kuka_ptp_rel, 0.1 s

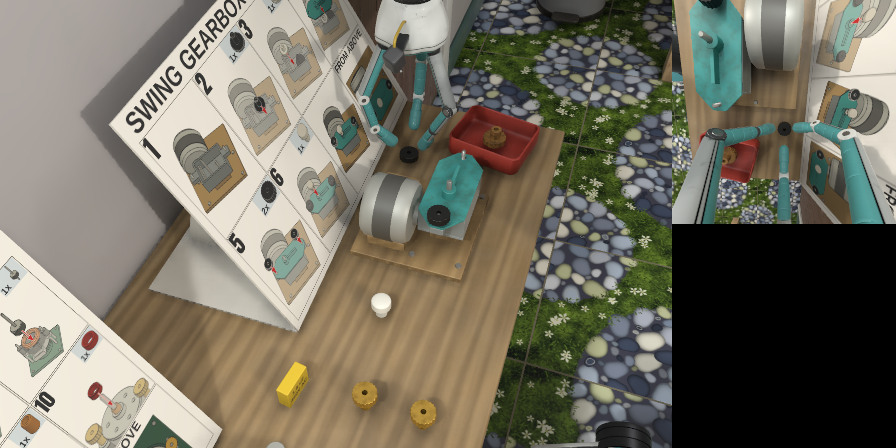R joints 113 62 -108 109 -84 84 -100, 482 -252 49, 0 0 -100, 84 -55 0, 32, tips 0 -22 200, 20 11 200, -20 11 199. Torso joints 262. Camera 371 425 648, 21 -63 -75, -97 -24 -6

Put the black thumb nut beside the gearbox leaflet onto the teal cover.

GRIP(31.7)
